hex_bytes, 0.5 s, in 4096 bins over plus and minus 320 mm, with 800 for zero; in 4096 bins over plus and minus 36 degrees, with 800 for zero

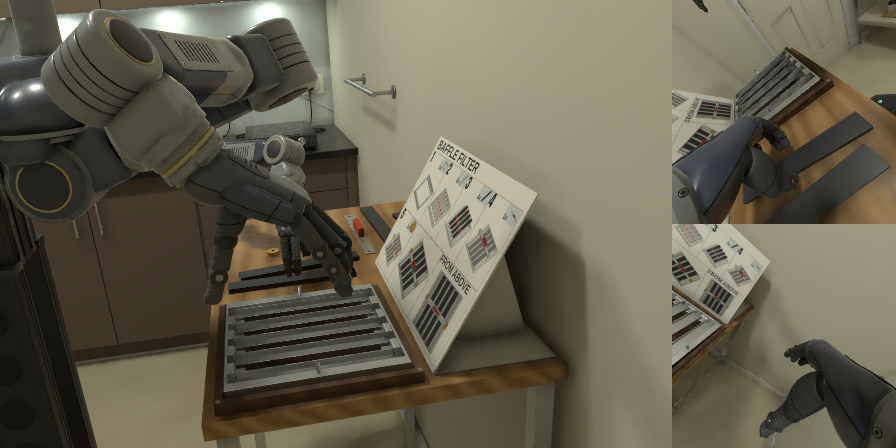R -73 233 491, 0 100 0, 99 0 17, 96, tips 15 -12 123, 21 106 124, 4 106 125, -13 107 122, -28 104 102. L -125 471 1076, 0 100 0, -16 0 99, 40, tips 14 -19 124, 23 -74 125, 7 -74 125, -10 -41 66, -21 -39 59. Base. Camera 1370, -2 34 94, 100 7 0

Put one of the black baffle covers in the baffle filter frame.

8008008008008008000008008008008008008008008008008008008008008008008007F984A800800800967800800800800800800800800800800800800800800800800800800
